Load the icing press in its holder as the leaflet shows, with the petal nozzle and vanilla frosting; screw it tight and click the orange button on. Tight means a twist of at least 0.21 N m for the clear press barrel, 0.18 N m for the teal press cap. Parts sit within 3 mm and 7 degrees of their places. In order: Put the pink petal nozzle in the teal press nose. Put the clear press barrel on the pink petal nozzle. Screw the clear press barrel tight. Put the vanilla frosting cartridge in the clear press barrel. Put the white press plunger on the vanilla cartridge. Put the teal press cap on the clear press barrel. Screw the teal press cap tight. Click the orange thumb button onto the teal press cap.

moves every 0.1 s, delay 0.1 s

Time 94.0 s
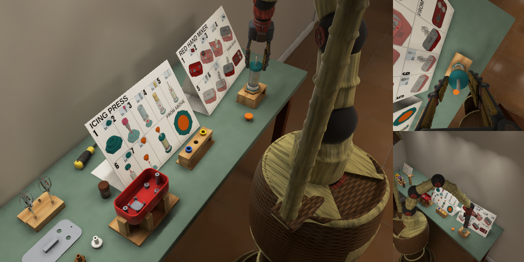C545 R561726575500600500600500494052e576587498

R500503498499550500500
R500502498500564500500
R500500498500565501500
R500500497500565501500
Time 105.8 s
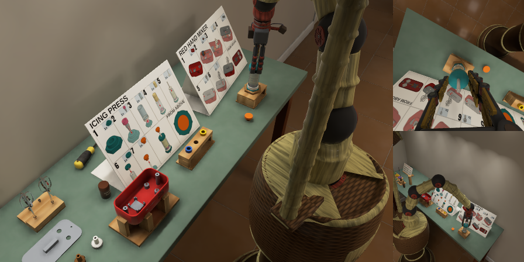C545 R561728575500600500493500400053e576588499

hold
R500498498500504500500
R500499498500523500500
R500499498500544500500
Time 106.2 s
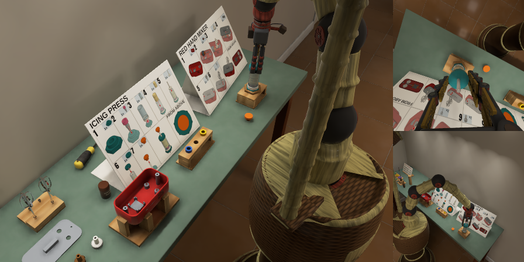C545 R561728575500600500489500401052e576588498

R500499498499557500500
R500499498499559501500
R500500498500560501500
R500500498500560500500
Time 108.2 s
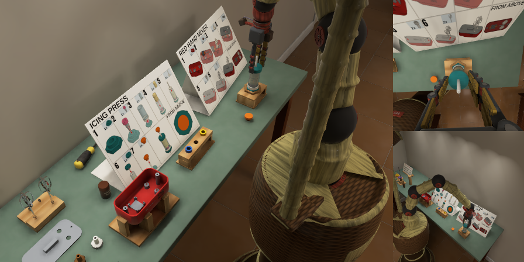C545 R561728575500600500559500581053e576588499

hold
R500499498500503500514
hold
hold
Re497501508
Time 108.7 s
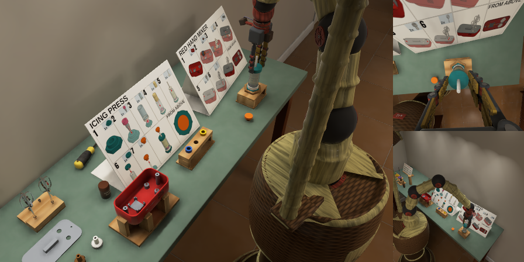C545 R561728575500600500560500580053e576588499

R500499498
hold
hold
hold
R500484499
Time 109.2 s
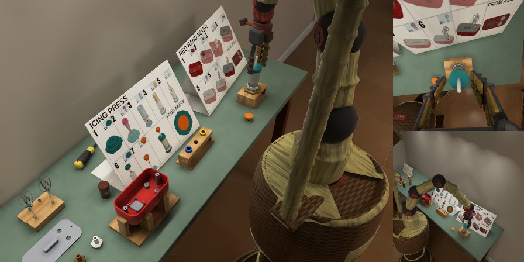C545 R561729575500600500562500579067e576588499

R500469499500500500487
R500450499500498500500
R500444495500496500500
R498449488500490500500
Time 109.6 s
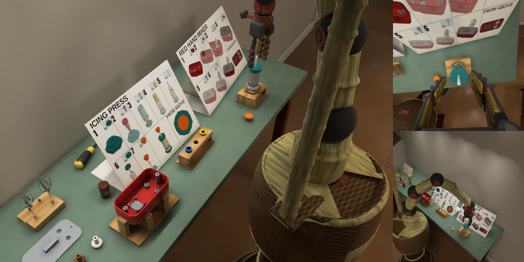C545 R561719575500600500561500579067e577583494

R496464476499483500500
R493484460499474499500
R490500448500466499500
R489517442500459499500
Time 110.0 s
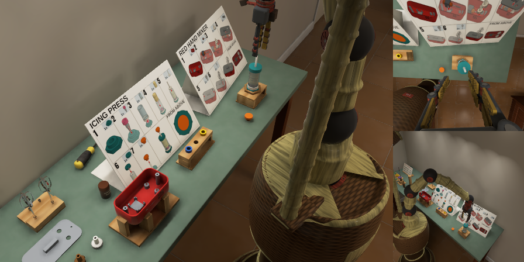C545 R560704567500600500543500590054e579575481

R490529446500455500500
R493545457499453500500
R495556470499452500500
R498563483499452500500
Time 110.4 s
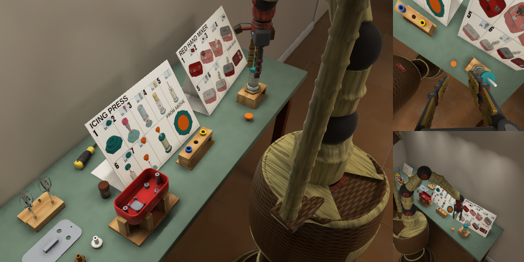C545 R556715546500600501484499599054e577574473

R499565491499454500500
R501564496500459500500
R501560498501465500500
R501548498501476501500
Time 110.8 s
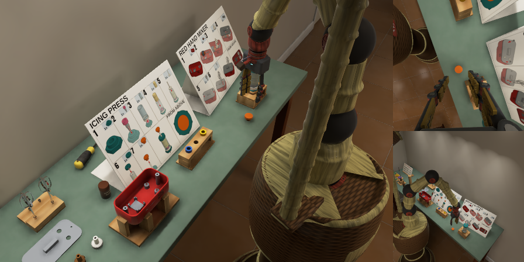C545 R555741542500600499429501570054e572584487

R501533499501486501500
R501515500
R501504499
hold
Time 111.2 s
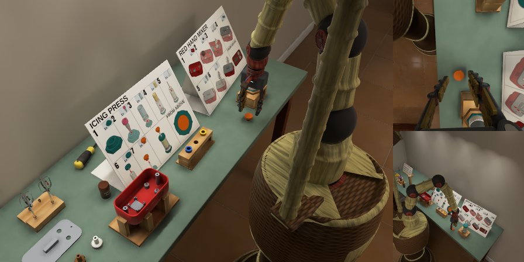C545 R555757541500600500414500551054e569593497

R500499499500500500500
hold
R500502500
R500507499
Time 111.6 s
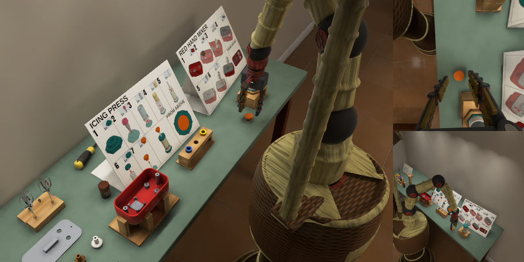C545 R555757541500600500414500551054e569594497

R500513498
R499516499
R500515499
R500511499
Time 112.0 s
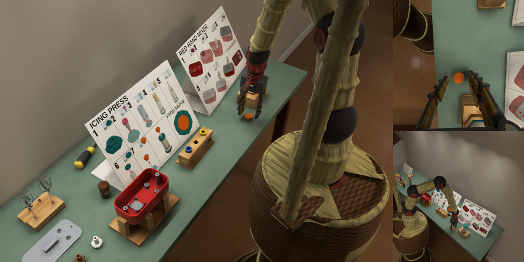C545 R555762541500600500414500551054e568597500

R501506499
hold
hold
hold
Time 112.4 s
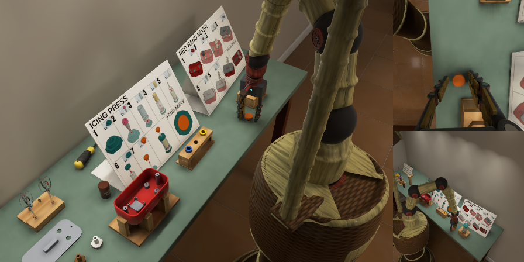C545 R555765541500600500414500551054e567600502

R500499499500500500464
hold
hold
hold
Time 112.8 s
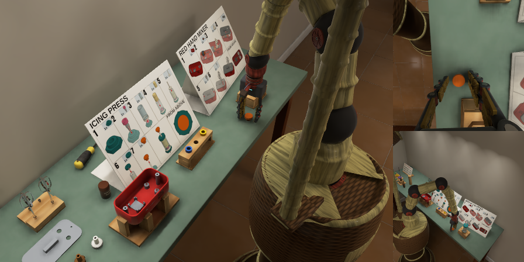C545 R555766541500600500414500551053e567600503

hold
hold
hold
hold
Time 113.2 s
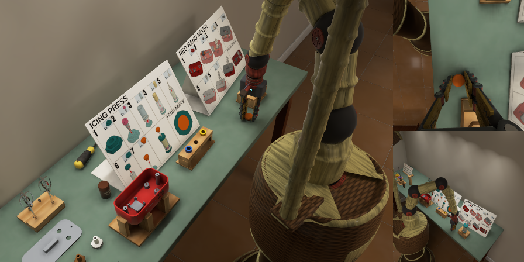C545 R555766541500600500414500551032e567600502

hold
hold
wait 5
R501498500
hold
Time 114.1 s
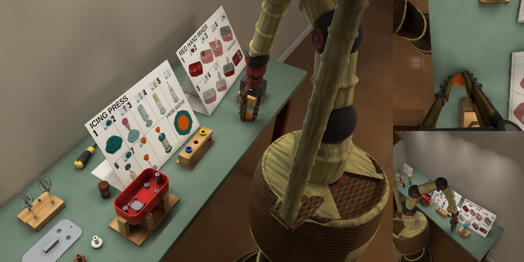C545 R555766541500600500414500551032e567600502

hold
R500499499
hold
R500491499500502500500
R500477499500505500500
R500459499500515500500
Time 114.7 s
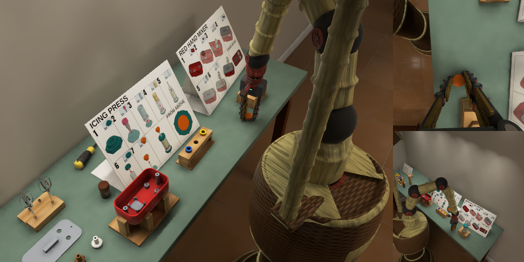C545 R555765541500600500415500552032e568599502

R500444498500527500500
R500434499500538500500
R500430499499546500500
R501430503499551500500
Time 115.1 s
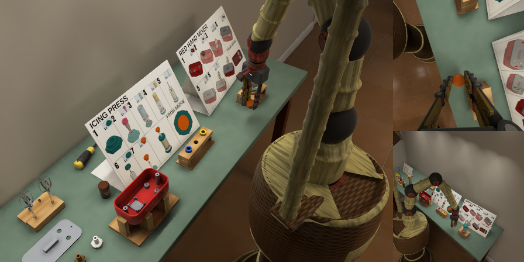C545 R555745541500600501436499577032e572586489

R502431508499555500500
R504434517499556500500
R506439528499556500500
R508448541499555500500
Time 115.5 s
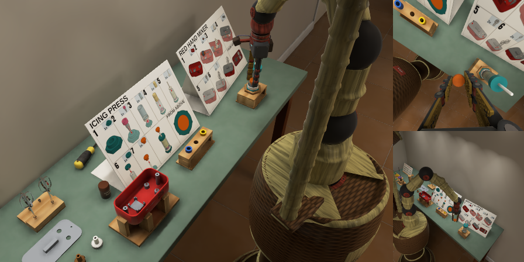C545 R555719544500600501503499600032e577575474

R510461553499552500500
R511477557500546500500
R511491555501538500500
R509503541501527500500
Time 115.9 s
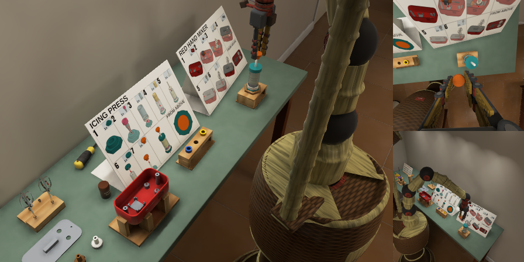C545 R559702563500600499567500574032e578575479

R505512523501517500500
R502514507501509500500
R500508499501504500500
R500501498
